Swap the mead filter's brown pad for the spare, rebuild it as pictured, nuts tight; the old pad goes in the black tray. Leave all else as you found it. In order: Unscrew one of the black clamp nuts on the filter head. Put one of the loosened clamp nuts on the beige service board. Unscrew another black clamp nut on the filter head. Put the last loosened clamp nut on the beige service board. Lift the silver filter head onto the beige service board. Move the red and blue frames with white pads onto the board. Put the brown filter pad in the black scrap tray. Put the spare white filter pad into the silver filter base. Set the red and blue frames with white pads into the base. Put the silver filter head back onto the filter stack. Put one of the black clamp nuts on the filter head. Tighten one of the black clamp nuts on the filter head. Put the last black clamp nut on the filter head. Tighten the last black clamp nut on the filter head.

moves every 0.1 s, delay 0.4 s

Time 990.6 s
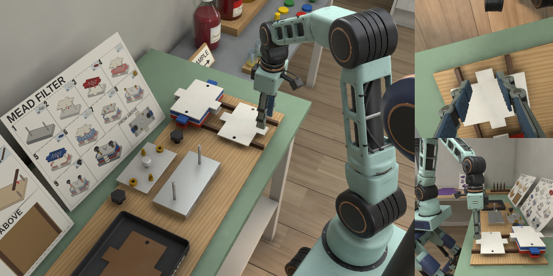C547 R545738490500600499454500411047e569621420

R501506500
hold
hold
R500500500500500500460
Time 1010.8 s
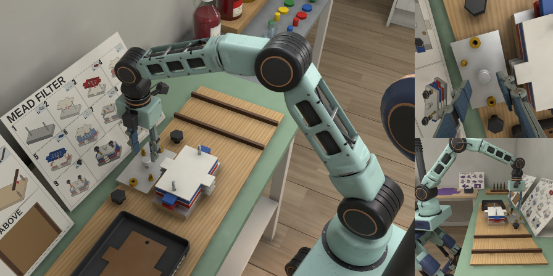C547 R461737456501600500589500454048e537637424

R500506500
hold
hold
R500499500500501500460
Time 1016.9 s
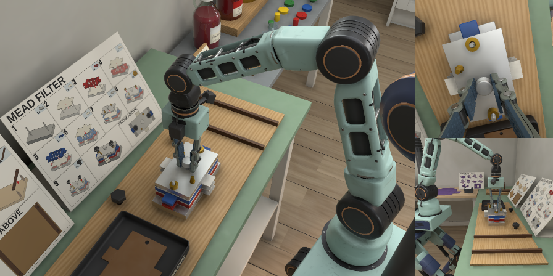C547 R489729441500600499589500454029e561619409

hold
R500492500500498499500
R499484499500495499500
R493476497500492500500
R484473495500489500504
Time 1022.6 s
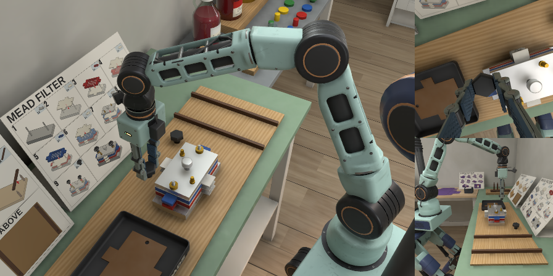C547 R471717427499600501547500589035e556623415

R501508501500496499500
hold
R500500500
hold
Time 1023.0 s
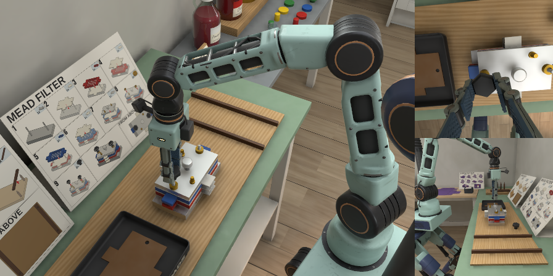C547 R481720426499600501528499596035e563619411

hold
R500503499
R500507499
R499509500
R499508500499500500500
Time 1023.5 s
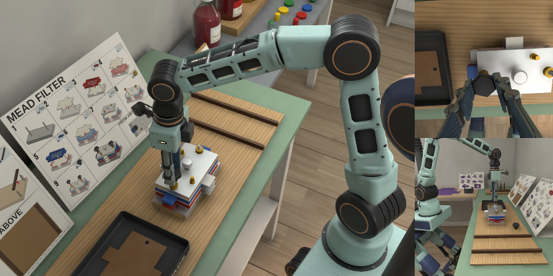C547 R481721426500600501527499596035e563620412

hold
hold
R500502500500524500500
R500502500500547500500
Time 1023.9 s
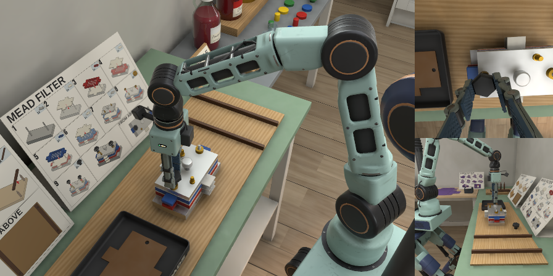C547 R481724426500600500527500596035e562620413

R500502500500555500500
R500502499500556500500
R500501499500556500500
R500501499500556500500
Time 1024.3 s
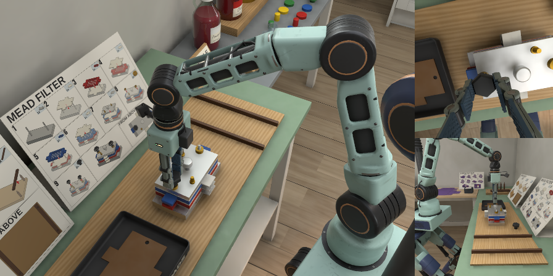C547 R481724426500600500559500581035e561620412

R500501499500556500500
R500501499500557501500
R500501499500556501500
R499501499500556500500
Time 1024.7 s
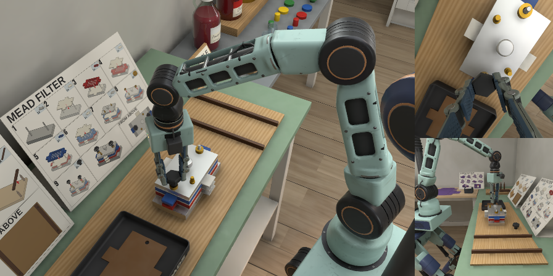C547 R481724426500600500599500510035e560620408

R499501499500556501500
R499501499500556501500
R499501499500556501500
R499501499500557501500
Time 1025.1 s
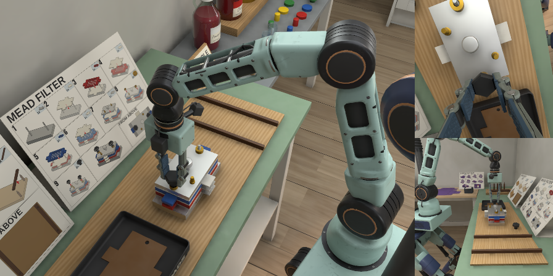C547 R481724426501600500573500431035e559619406

R499501500500556501500
R499501500500556501500
R499501500500556501500
R499501500500557501500
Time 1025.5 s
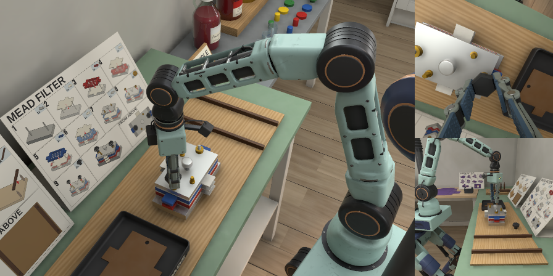C547 R481724426500600500496500400035e559619403

R499501500500556501500
R499501500500555501500
R499501500500555501500
R499501500500557501500
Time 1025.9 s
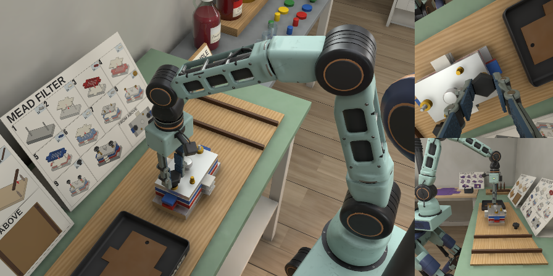C547 R481724426500600500422500438035e558619401

R500501500500556501500
R500501500500556501500
R500501500500555501500
R500501500500557501500
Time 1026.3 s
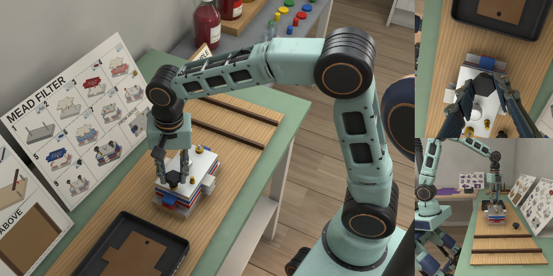C547 R481724426500600500401500517035e557619399

R500501500500557500500
R500501500500553500500
R500501500500537501500
R500501499500521501500
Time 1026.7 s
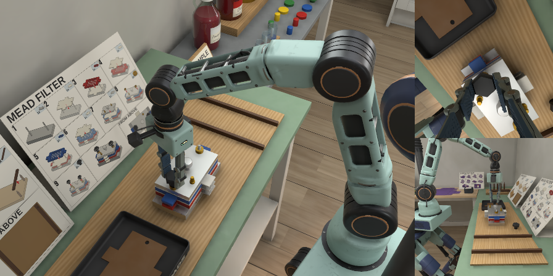C547 R481724426500600500448500586035e557619397

R500501499500514500500
R500501499500512500500
R500501499500512501500
R500501499500512500500
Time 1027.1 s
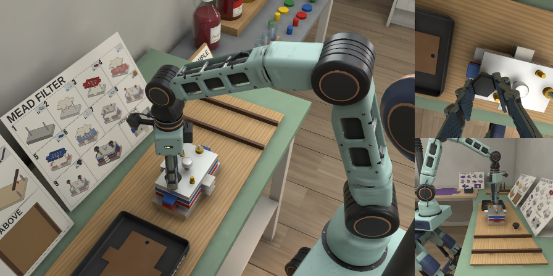C547 R481724426500600500504500600035e556619396

R500501499500512500500e497500491
R500502499500512500500e492502480
R500501499500511500517e490503475
hold
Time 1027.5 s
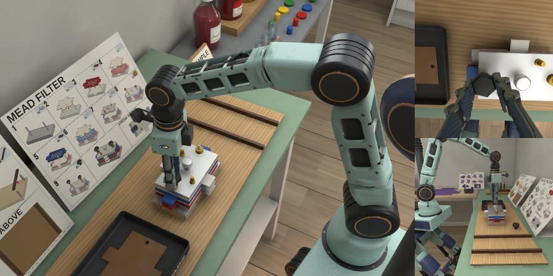C547 R481724426500600500523499597035e556619395

R500501499500502500500
hold
hold
hold
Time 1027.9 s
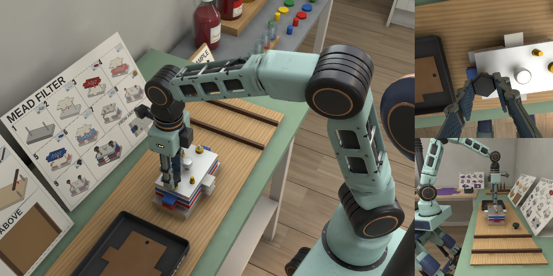C547 R481724426500600500537500593043e553620388

R500500500500475500500
R500500500500451500500
R500499501500443501500
R500500500500443501500
R500500500501443500500
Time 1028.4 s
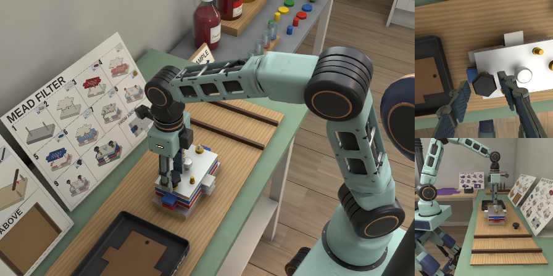C547 R481724426500600500534500594052e553620388

R500500500501443500500
R500500500500443500500
R500500500500444500500
R500500500500444500500
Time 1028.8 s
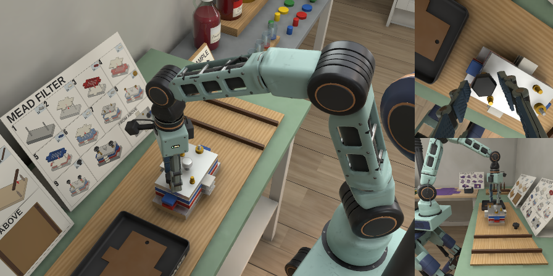C547 R481724426500600500450500587052e555619391

R501500500500443500500
R500500500500442500500
R500500500501443500500
R500500501501443500500e500500501
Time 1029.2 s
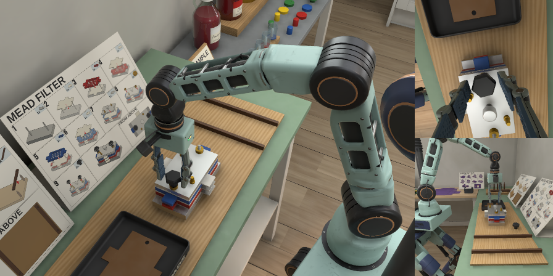C547 R481724426500600500402499518052e556619394

R500500500500442500500
R500500500500442500500
R500500501501444500500
R500500500501443500500
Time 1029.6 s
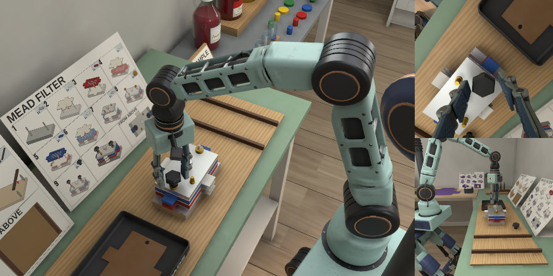C547 R481724426500600501423500436052e557619396

R500500500500444500500
R500500500500442500500
R500500500501442500500
R500500500501443500500
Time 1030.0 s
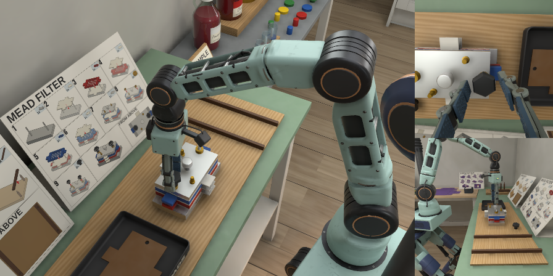C547 R481724426500600501501501400052e557619398

R500500500500443500500
R500500501500443500500
R500500501501446500460
R500500500501467500460
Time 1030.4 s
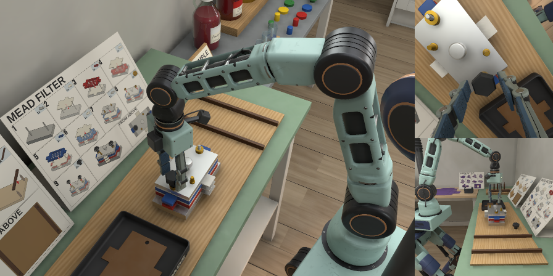C547 R481724426500600500578501437052e558619400

R500500499500490500460
R500500500500499500460
R500500500500501500490
R500500500500501500490
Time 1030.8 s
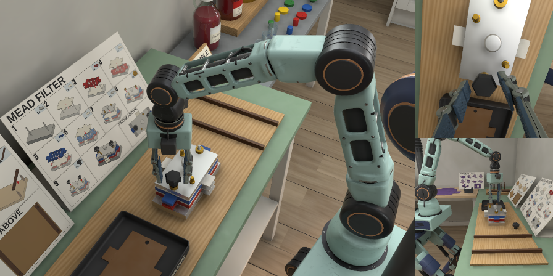C547 R481724426500600500599500512047e559619402

R500500500500504500490
R500500500500524500500
R500500500499546500500
R500500500499555500500
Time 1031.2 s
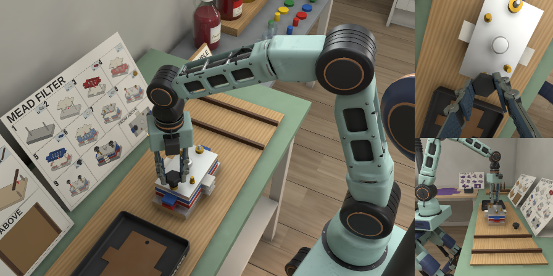C547 R481724426500600500599500516035e559619402

R499500500499557500500
R499500500499558500500
R499500500499557501500
R499500500499557501500
